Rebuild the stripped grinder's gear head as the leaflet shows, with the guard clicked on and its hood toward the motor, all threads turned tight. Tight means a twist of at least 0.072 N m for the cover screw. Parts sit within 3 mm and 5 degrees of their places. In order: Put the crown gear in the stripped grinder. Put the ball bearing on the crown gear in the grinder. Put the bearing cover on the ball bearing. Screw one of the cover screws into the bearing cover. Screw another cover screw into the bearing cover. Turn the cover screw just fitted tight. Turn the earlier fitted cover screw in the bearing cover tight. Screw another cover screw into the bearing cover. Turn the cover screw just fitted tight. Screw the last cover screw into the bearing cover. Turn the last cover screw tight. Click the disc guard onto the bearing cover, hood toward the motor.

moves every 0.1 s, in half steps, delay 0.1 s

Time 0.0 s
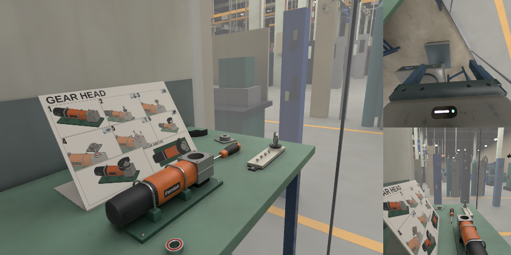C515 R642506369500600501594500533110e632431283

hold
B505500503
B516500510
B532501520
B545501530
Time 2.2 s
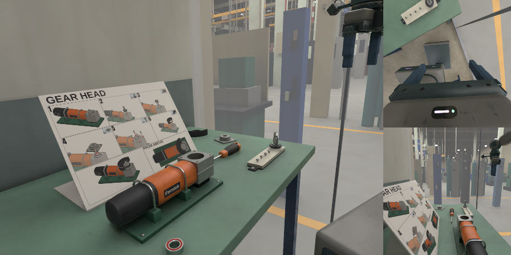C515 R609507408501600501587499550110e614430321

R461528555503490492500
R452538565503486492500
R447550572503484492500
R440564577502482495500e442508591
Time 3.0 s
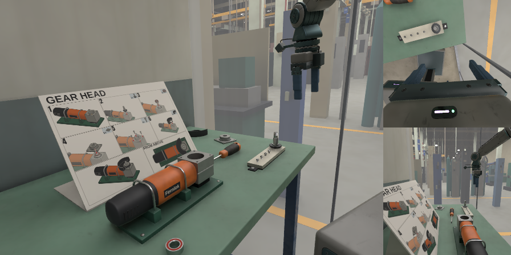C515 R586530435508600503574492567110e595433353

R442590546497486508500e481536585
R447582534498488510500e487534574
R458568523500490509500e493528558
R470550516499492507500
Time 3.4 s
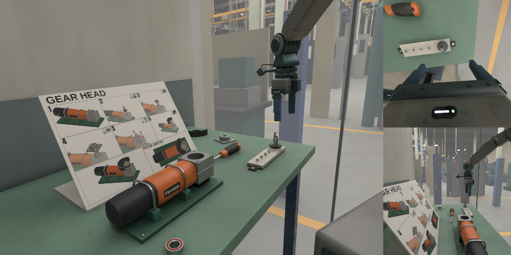C515 R574549444503600501567498574110e591440371

R481532511
R491514504
R497502499501500502500
hold
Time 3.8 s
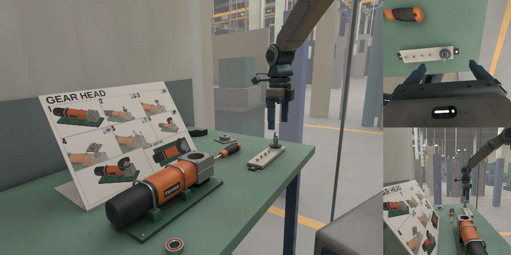C515 R571554446501600500565500576110e589444378

R501500502
R501500502500500500497
R497506499
R492512497500500500460
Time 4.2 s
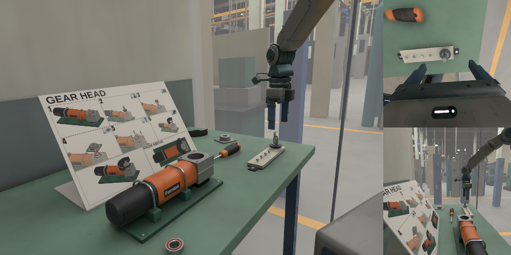C515 R571554446500600500565500576107e590444377

R488524499500500500460
R491532500500500500460
R495534498500500500463
R497528499
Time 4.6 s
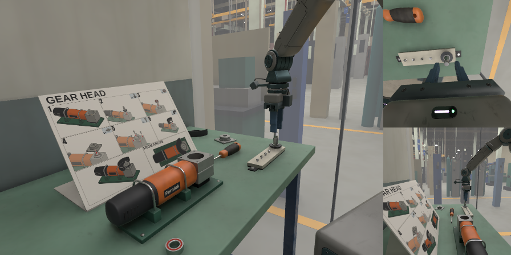C515 R569560446500600500565500576030e588445380

R498520501
R500512500
hold
R500502500
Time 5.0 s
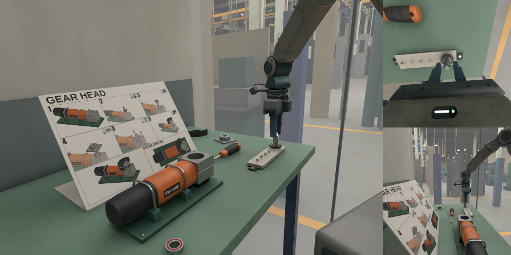C515 R569564446500600500565500576030e587447382

R500502500500500500470
hold
hold
hold
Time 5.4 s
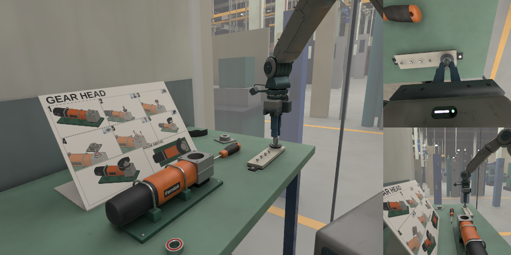C515 R569564446500600500565500576013e587447382

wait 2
R500486500
R500468500
R499440498
R493420494
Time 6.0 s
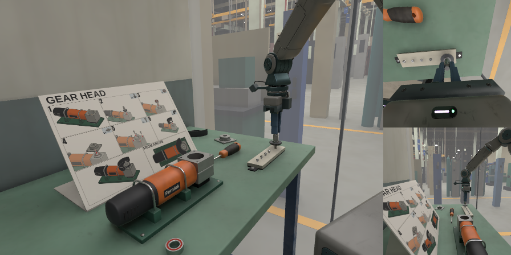C515 R569560445500600500565500576013e588446381

R471420478
R445434461
R423456445
R413474438
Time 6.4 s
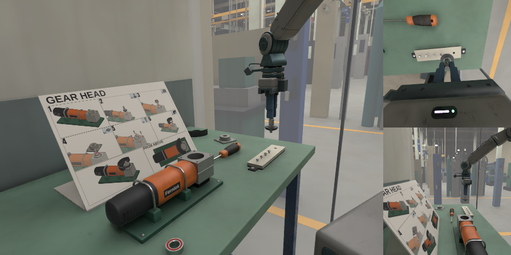C515 R561545440500600500565500576013e588440371

R409486433
R411490433
R409490433
R409492433
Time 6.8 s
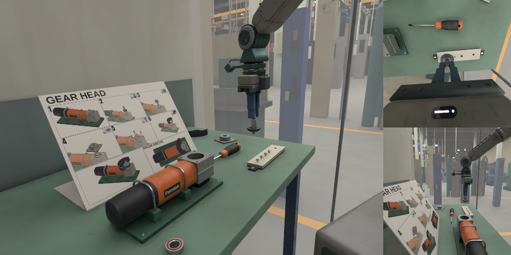C515 R542542426500600500565500576013e584438363

R409492433
R408492432
R409490433
R409492433
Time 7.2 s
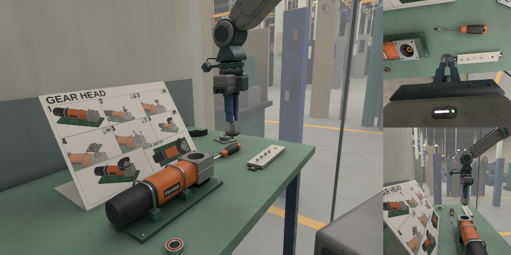C515 R523540411500600500565500576013e579438359

R410494435500498500500
R412496436
R425498444
R441504456
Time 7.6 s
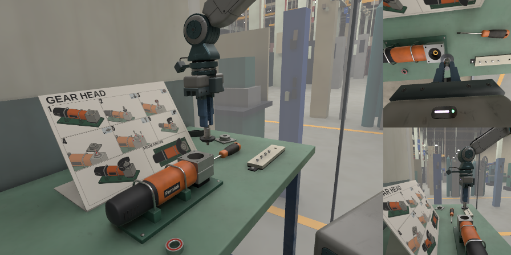C515 R504539397500600500564500577013e571439357

R464510474
R486516489
R499512498
hold
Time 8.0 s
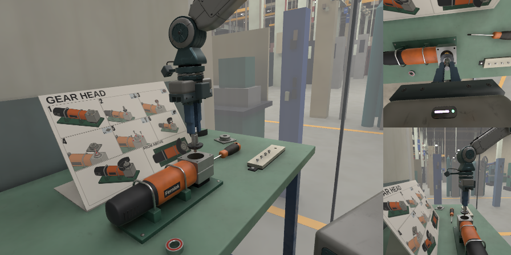C515 R497542393500600500564500577013e566441357

hold
R500498500
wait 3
R497500499
R497504499
R498508501
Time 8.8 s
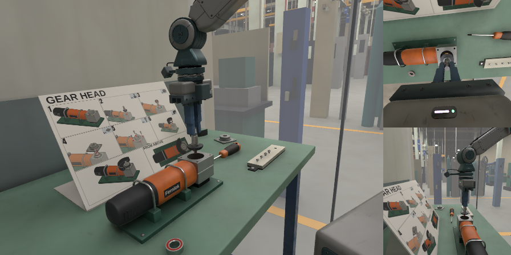C515 R497542393500600500564500577013e566441357

R500510500
R500510500
R500510500
R502510499
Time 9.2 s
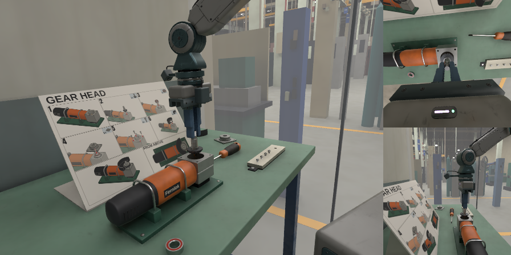C515 R497544393500600500564500577013e565442357

R502512499
R500512500
R500510500
R500510500
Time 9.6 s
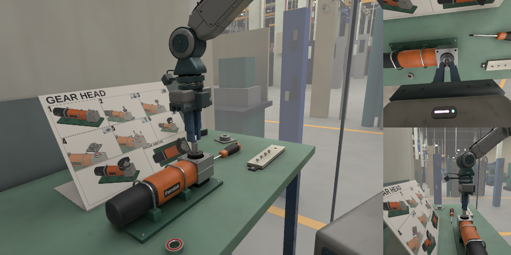C515 R497547393500600500564500577013e564443358

R502510499
R500510500
R500510500
R501512502
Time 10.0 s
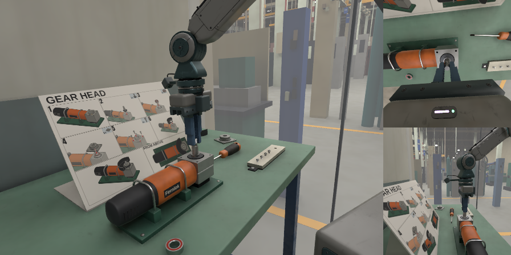C515 R497549393500600500564500577013e563443359

R501508502
hold
hold
R500502500500500500513
hold
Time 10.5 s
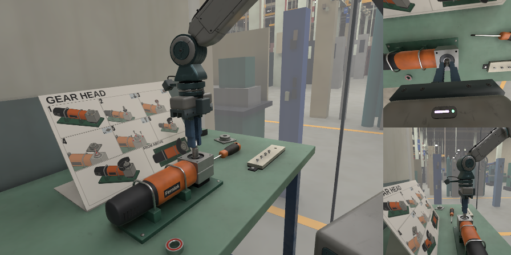C515 R497550393500600500564500577013e563444359

hold
R500500500
hold
hold
R500488500
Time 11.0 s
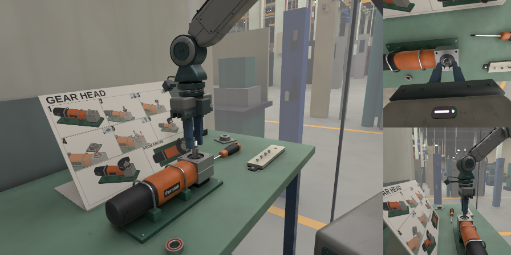C515 R497551393500600500564500577026e563444359

R499474498
R498460490
R497458477500500500506
R489476450
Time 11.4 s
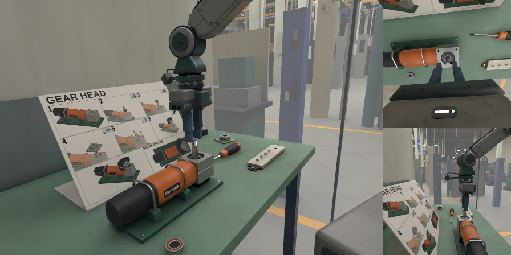C515 R497545391500600500564500577026e564442358

R485502423502502499511
R480522406
R479528400500500500506
R479532400
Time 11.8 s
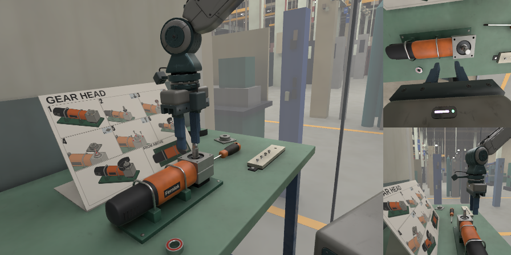C515 R493546375500600501565500576043e565440352

R481534399500500500505
R482538401
R481542403500500500505
R482550411
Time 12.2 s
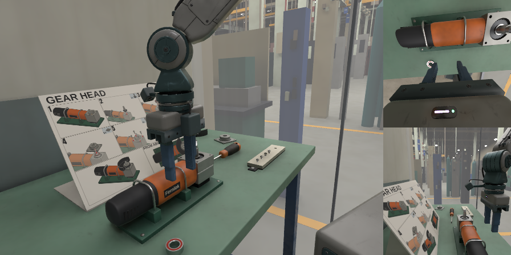C515 R489553354500600501565499576053e560441346

R484558420
R487556438
R491550456
R497538477
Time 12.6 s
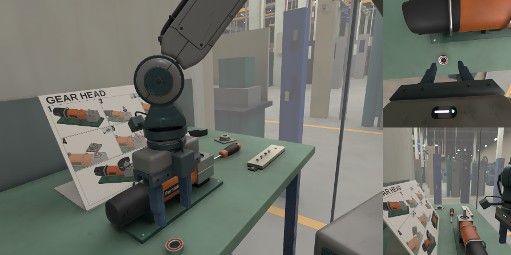C515 R486565339500600501565499576053e551446341

R499526492498500501503
R500512500
hold
hold
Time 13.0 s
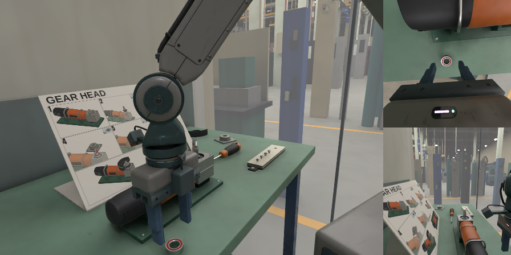C515 R486570337500600500565500576056e547448340

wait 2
R500508500500500500497
R500518500500500500492
R502526499
R501530497
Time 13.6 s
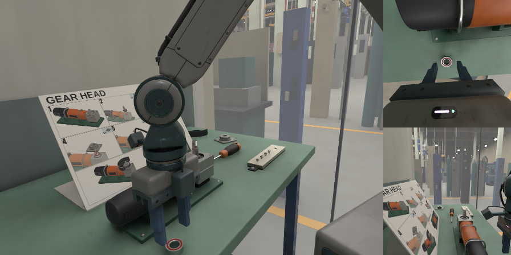C515 R486571337500600500565500576048e546449340

R499528498
R499524498
R499514498
R502508499
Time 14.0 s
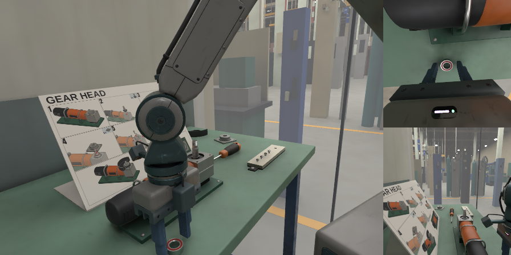C515 R485577336500600500565500576048e543452340

hold
hold
R500500500500500500460
R500500500500500500460
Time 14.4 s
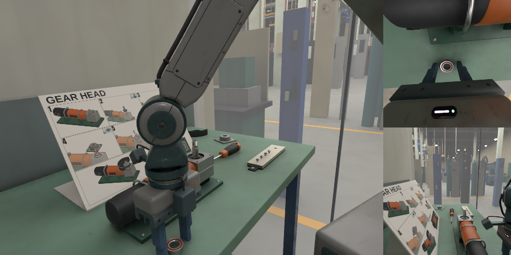C515 R486578336500600500565500576048e542452340

R500500500500500500460
R500500500500500500490
R500500500500500500490
R500500500500500500490
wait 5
R500486500
R501472502
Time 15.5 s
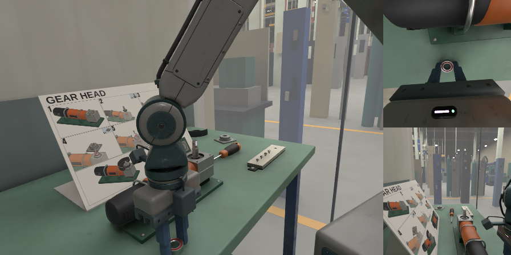C515 R486578336500600500565500576030e542452340

R501448508
R504430518
R508422542
R515428568
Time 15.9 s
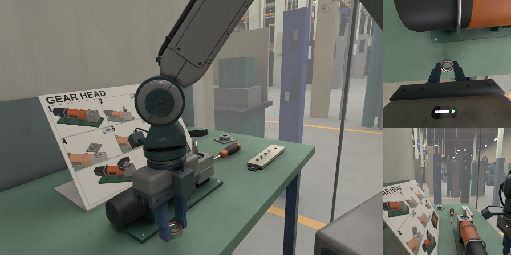C515 R486569338500600500565500576030e548448341

R519438586
R519446592
R520454594
R520458598
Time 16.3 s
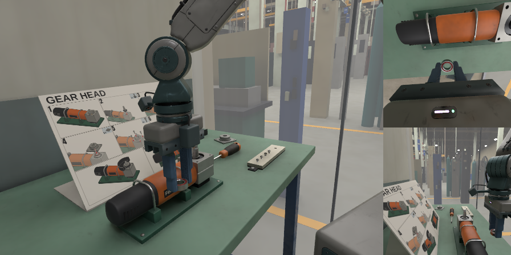C515 R489555354500600500565500576030e558442346

R523462599
R523462599
R521466596
R518472589
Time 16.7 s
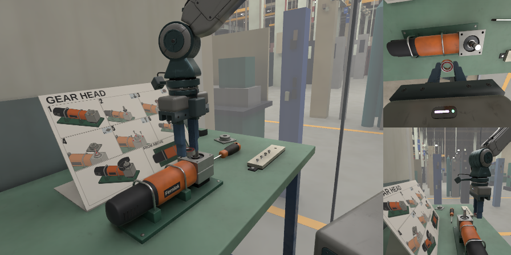C515 R494546375500600500565500576030e564440351

R516482574
R513494558
R506506532
R503516512
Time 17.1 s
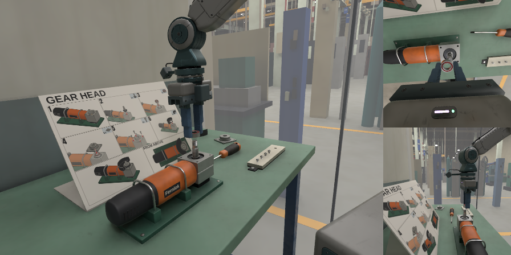C515 R497542391500600500565500576030e566441356

R500512500
hold
hold
hold
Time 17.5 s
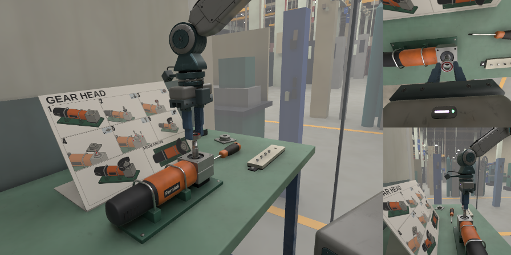C515 R497545392500600500565500576030e565442357

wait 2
R500502500
R500504500
R500508500
R500510500
R500512500
